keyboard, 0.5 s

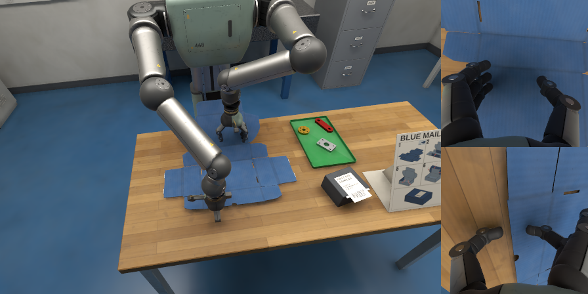R -56 858 498, -3 97 24, -12 -24 96, 35, tips 0 -27 129, 23 103 129, 0 26 131, -23 101 131. L 17 779 800, 1 100 -1, -99 1 -12, 80, tips 0 49 145, 23 -48 146, 0 -48 147, -23 -48 147. Base. Camera 869, -3 72 69, 100 4 0

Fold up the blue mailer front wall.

R> a1 f1 w7 x1 L> a1 f9 w7 x1
